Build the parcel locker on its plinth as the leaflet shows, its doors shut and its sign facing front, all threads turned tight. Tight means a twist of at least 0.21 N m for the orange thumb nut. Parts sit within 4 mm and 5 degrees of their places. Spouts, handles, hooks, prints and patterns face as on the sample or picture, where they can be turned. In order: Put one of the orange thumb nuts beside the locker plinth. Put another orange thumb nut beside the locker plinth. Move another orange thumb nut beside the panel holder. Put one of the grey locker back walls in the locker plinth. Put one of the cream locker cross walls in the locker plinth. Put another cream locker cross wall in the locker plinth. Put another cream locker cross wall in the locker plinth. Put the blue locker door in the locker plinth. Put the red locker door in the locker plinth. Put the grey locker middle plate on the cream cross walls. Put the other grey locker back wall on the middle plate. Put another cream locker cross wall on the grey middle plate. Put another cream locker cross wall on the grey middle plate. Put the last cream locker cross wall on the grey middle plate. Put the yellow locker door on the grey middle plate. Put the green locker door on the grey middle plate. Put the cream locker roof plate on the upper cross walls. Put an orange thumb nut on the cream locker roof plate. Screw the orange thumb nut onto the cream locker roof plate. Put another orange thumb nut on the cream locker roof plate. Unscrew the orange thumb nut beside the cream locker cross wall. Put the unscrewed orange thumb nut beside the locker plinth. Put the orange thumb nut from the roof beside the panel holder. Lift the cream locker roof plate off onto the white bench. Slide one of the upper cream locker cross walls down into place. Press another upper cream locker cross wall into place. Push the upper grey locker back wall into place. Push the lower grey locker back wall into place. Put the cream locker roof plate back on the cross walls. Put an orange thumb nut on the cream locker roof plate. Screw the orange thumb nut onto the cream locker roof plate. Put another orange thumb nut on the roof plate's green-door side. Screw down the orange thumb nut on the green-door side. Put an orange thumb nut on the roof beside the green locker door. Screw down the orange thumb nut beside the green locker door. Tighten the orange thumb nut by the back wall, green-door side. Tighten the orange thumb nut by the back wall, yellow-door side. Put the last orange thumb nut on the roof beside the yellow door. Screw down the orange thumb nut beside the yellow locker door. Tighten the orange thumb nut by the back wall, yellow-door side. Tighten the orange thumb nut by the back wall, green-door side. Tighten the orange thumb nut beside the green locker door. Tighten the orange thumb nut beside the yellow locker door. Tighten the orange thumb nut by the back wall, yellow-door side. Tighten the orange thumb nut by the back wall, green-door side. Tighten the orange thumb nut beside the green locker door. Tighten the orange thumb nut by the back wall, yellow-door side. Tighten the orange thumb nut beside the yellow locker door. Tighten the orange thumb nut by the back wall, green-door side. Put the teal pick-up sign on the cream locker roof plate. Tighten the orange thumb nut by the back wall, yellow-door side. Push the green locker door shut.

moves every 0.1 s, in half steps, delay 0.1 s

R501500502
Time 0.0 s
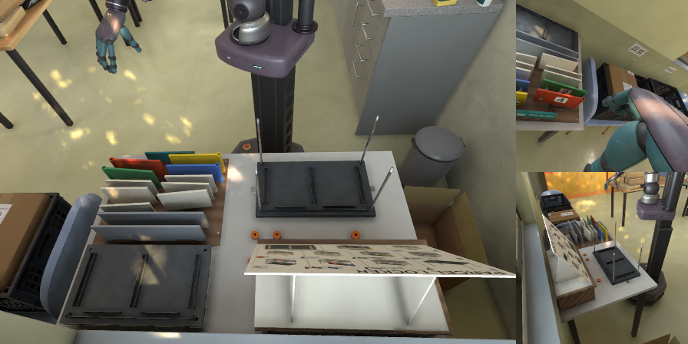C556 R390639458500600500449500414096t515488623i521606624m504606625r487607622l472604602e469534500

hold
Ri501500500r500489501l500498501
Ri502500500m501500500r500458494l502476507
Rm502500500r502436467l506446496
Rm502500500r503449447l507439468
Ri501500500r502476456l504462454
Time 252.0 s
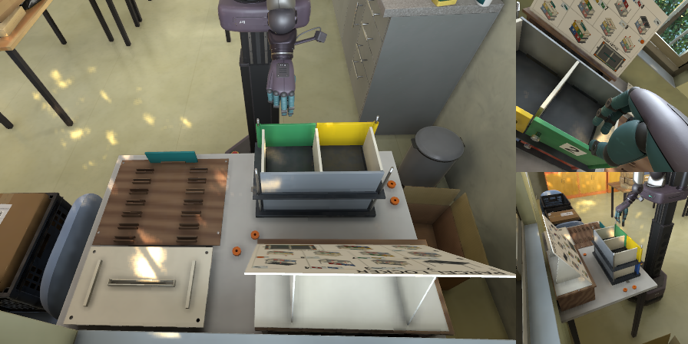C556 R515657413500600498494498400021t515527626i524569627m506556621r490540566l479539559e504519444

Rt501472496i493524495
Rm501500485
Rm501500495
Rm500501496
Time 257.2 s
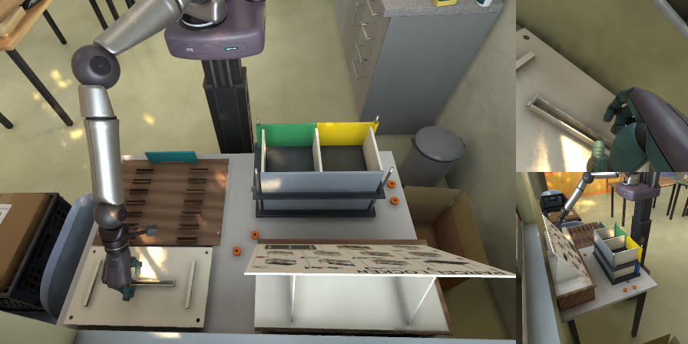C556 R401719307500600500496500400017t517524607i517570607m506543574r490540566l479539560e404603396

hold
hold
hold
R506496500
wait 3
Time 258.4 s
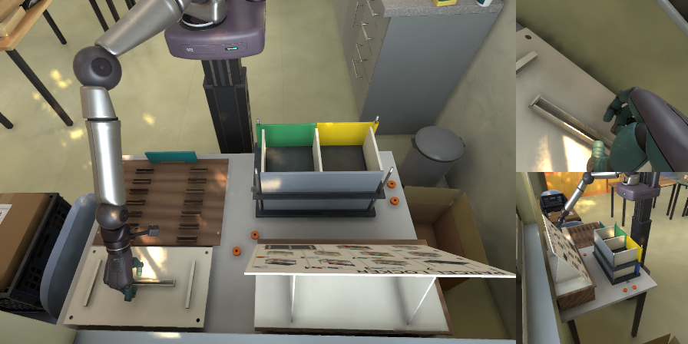C556 R403720308500600500496500400017t517524607i517570607m506543574r490540566l479539560e405604396

R502526502
R502524502
R502516502
hold
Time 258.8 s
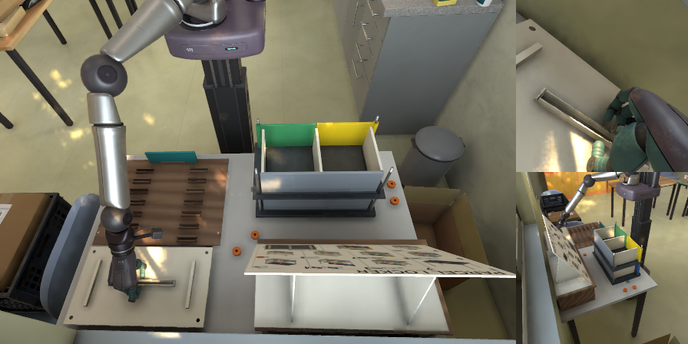C556 R403726308500600500496500400017t517524607i517570607m506543574r490540566l479539560e406611397

hold
hold
Rt500505500i500496501
hold
Ri500495500
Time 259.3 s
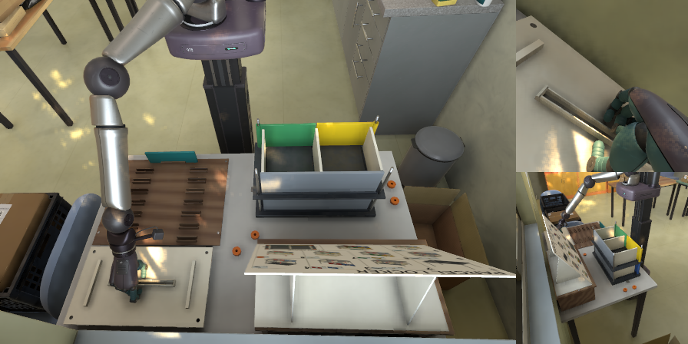C556 R403726308500600500496500400014t517527607i517568608m506543574r490540566l479539560e406611397

Ri500495500
Rt500501500i501495500
Rt500501500i500495500
R500500502t500503500i500495500
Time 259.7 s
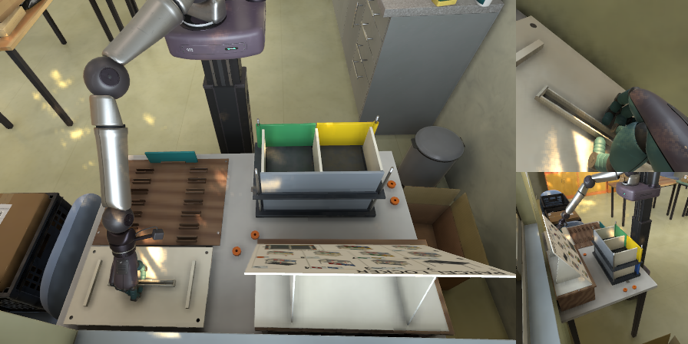C556 R403726308500600500496500400008t517530607i518562608m506543574r490540566l479539560e406611397

Ri500497500
Rt501507496i502493496m500500499r500501499l500500499
Rt502515491i503486491m500500497r500500497l501500497
Rt502521487i504480486
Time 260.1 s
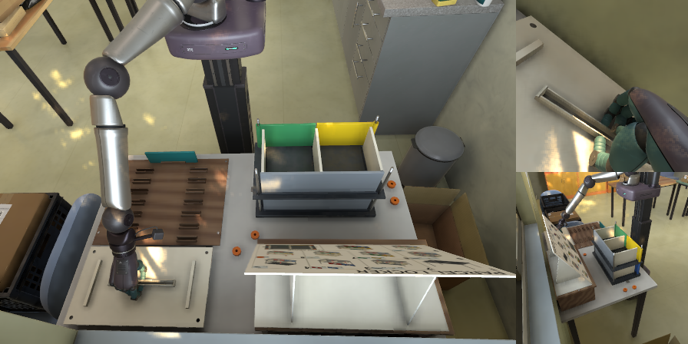C556 R403726308500600500496500400006t518531606i519560608m506543573r490540565l479539559e406612398

Rt502520488i504481487m500500497r500500497
Rt502522488i504479487m500500497r500500497l501500497
Rm500500497r500500497
Rm500500497r500500497
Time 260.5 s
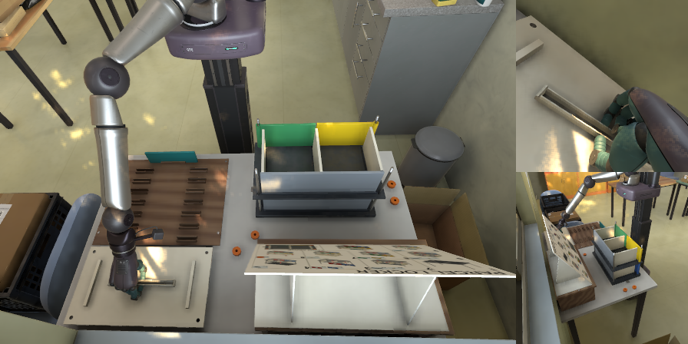C556 R403726308500600500496500400005t518532607i518560608m506543569r490540561l480539555e406612398

Ri505479486m500500497r500500497l500500498
hold
R500494502m500500497r500501498l500501498
R502484502
R502466502
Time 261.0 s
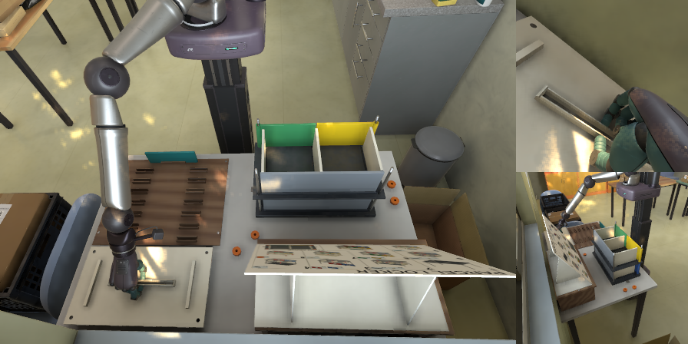C556 R403726308500600500497500400005t517532607i518560608m506544565r491540558l479540553e406611397

R500440500t503522486i505479485m500501498r499501499l500501499
R500414502500500500500
R500394502
R502384506r500501499l500501499
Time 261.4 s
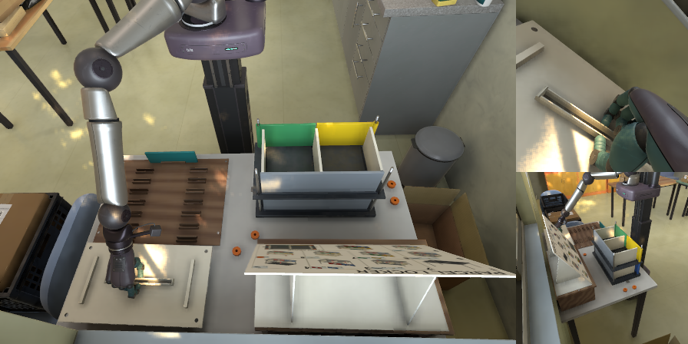C556 R403717308500600500497500400006t518532607i518560609m506544563r490541557l479541552e404597395

R504380510
R510382518
R516384530m500501500r500501499
R524390542
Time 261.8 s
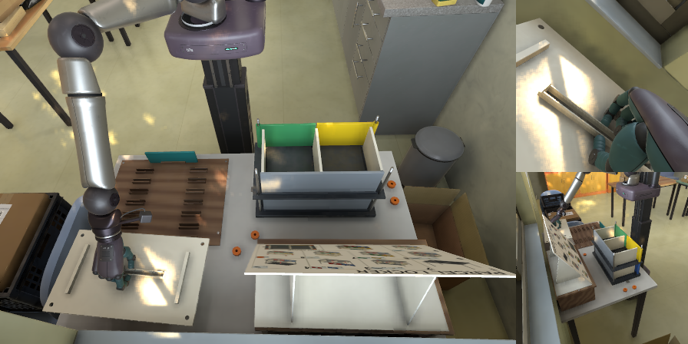C556 R404698310500600500496500400006t518532607i518560609m506545563r490542556l478542551e404576395

R529396554
R533404564
R537412574
R543420580
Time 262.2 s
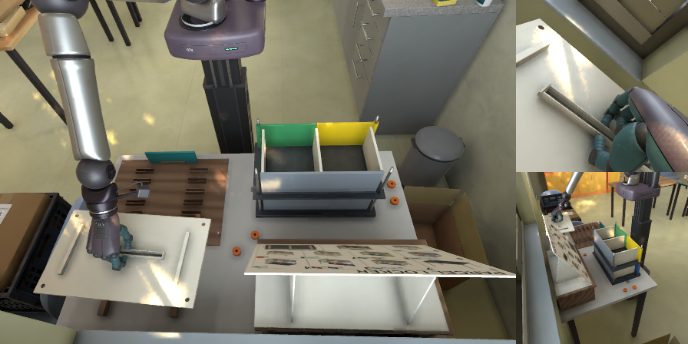C556 R408683317500600500496500400006t518532607i518560609m506545563r490542556l478542551e407560398

R547430589
R551436591
R557442591
R565446589
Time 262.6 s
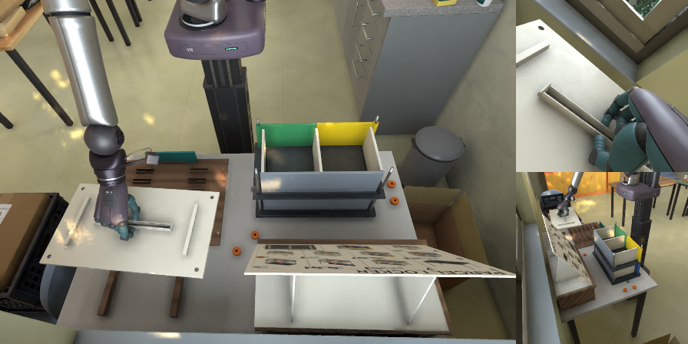C556 R416670333500600500496500400006t518532607i518560609m506545563r490542556l478542551e416539404

R573452587
R581458581
R587462577
R593468569
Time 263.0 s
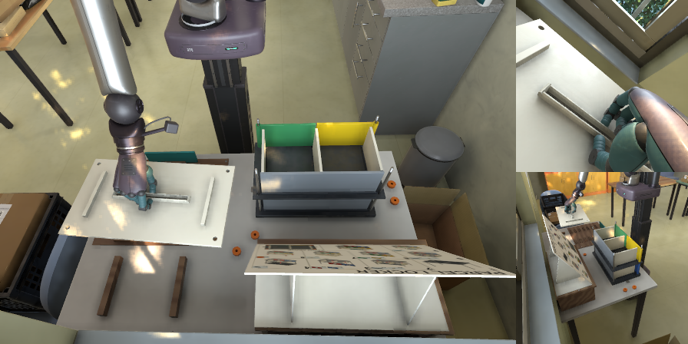C556 R429662347500600500496500400006t518532607i518560609m506545563r490542556l478542551e428527408

R599474563
R603480557
R607486551t501521487i505478484
R609490545
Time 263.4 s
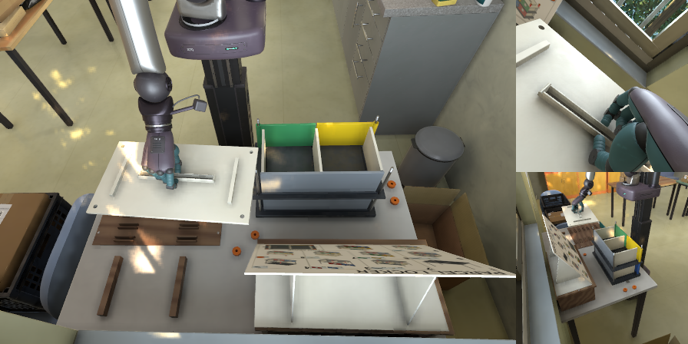C556 R445658357500600500496500400006t518532607i518560609m506545563r490542556l478542551e444521408

R612492543
R612494541
R614494541
R612494539
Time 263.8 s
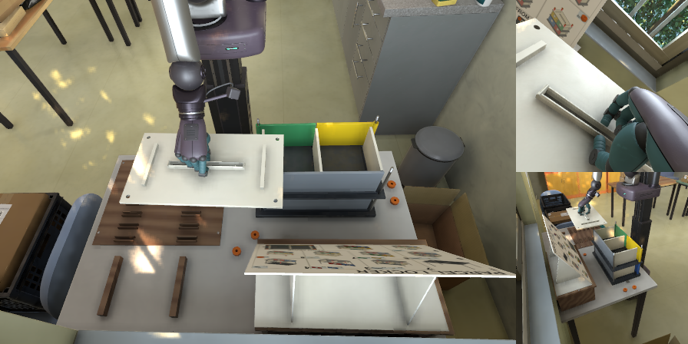C556 R464658364500600500496500400006t518532607i518560609m506545563r490542556l478542551e461520409

R612494541
R612494541
R612494541
R612494541
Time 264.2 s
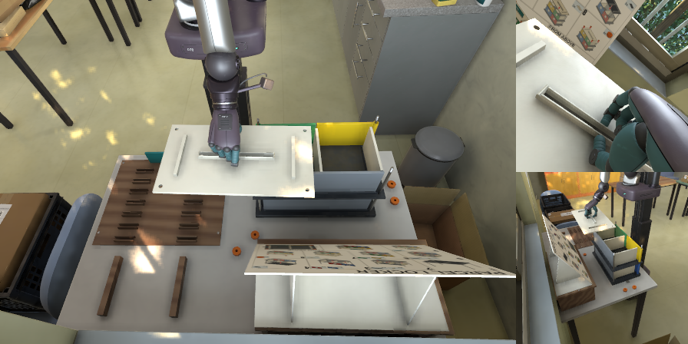C556 R484657370500600500496500400006t518532607i518560609m506545563r490542556l478542551e478519414

R612494539
R610496539
R610496539
R606496541
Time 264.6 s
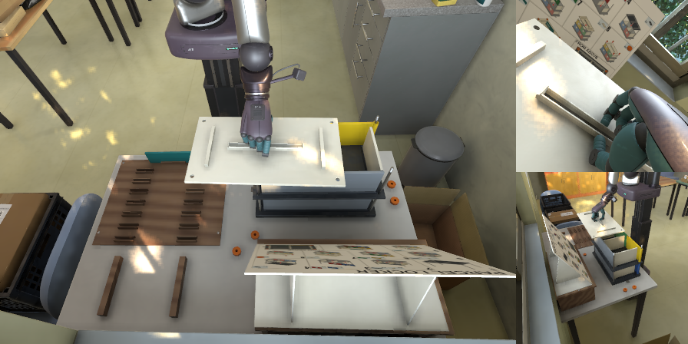C556 R503657377500600500496500400006t518532607i518560609m506545563r490542556l478542551e493520423

R604496539e559510547
R598498537e550512539
R592500535e544514530
R586504531e542518524
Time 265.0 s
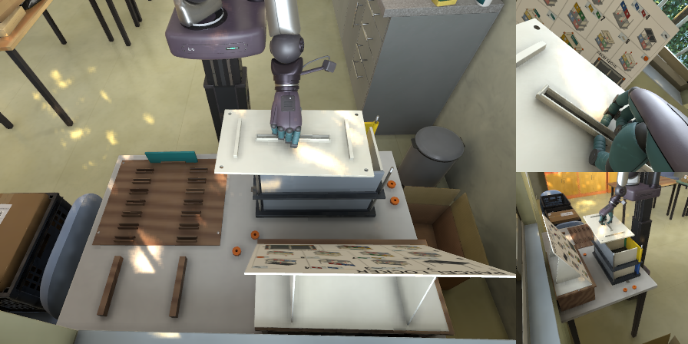C556 R520657383500600500496500400006t518532607i518560609m506545563r490542556l478542551e503521430

R580506529e538520518
R568512527
R552520521
R534520514
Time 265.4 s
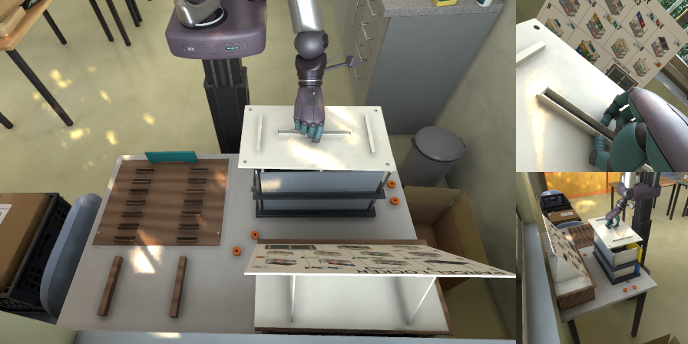C556 R534659387500600500497500400006t518532607i518560609m506545563r490542556l478542551e509525432

R516514508
hold
hold
hold
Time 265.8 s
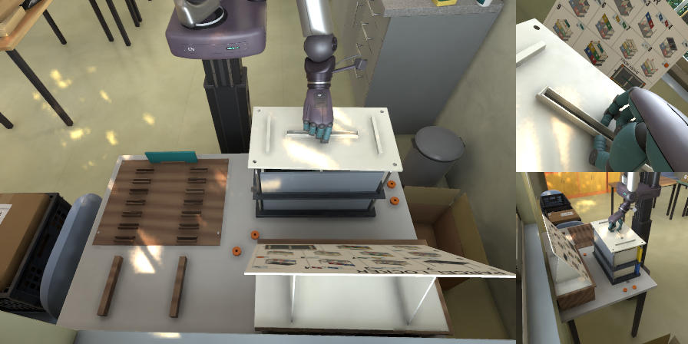C556 R537662388500600500497500400006t518532607i518560609m506545563r490542556l478542551e511527432

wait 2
R496496502
R494496502
hold
R494496502
hold
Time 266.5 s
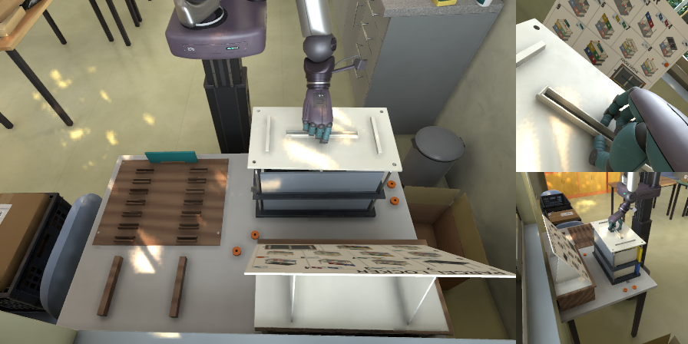C556 R537662388500600500496500400006t518532607i518560609m506545563r490542556l478542551e511527432

hold
hold
R498504504498496498500
R500512504498492496500
R500520504
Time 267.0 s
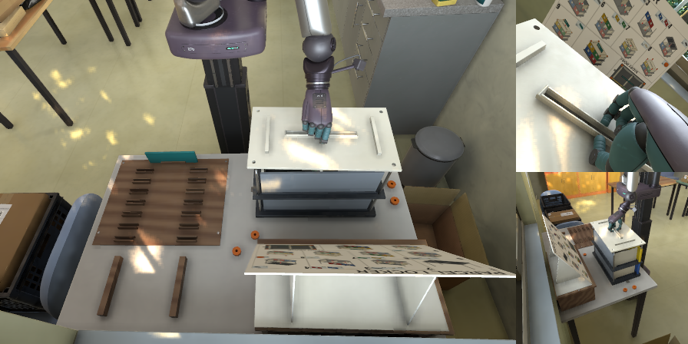C556 R537663388500600500497500400006t518532607i518560609m506545563r490542556l478542551e511527432

R500520504
R498520502
R498516502
R496510502
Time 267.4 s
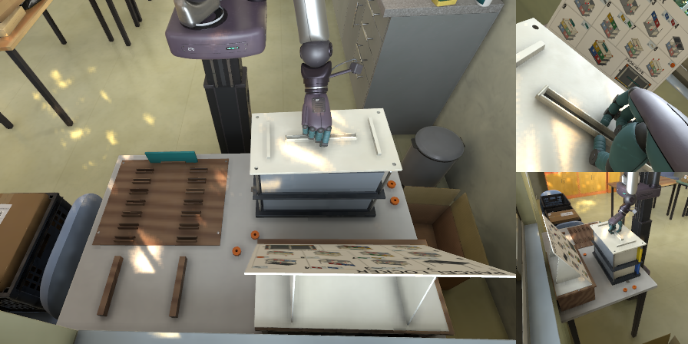C556 R537667388501600500500500400006t518532607i518560609m506545563r490542556l478542551e514531430

hold
hold
hold
R498502504
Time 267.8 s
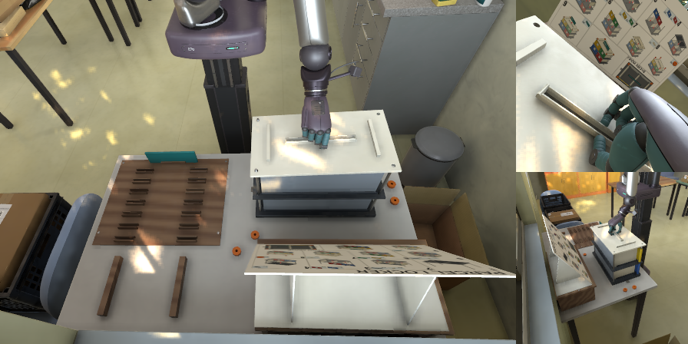C556 R537668388502600500500500400006t518532607i518560609m506545563r490542556l478542551e515532430

R498506504
hold
hold
Ri505478483
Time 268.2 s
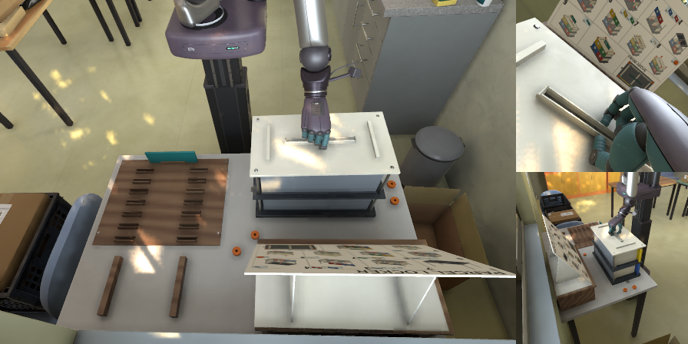C556 R537670389501600500500500400006t518532607i518560609m506545563r490542556l478542551e515533429

hold
hold
R496504500
R496514500
